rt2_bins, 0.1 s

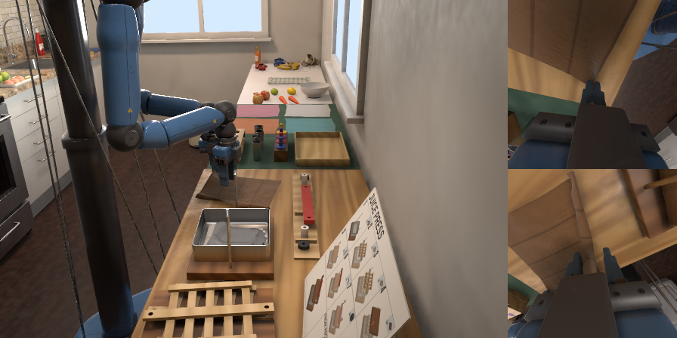R 321 -84 97, 0 -1 -100, -56 -83 0, 40. L 292 174 30, 6 -1 -100, -98 18 -6, 2. Base. Camera 232 -1426 709, 12 91 -40, 99 -14 -3

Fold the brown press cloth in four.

0 116 134 127 129 129 121 146 128 128 128 128 128 128 255 128 128 128
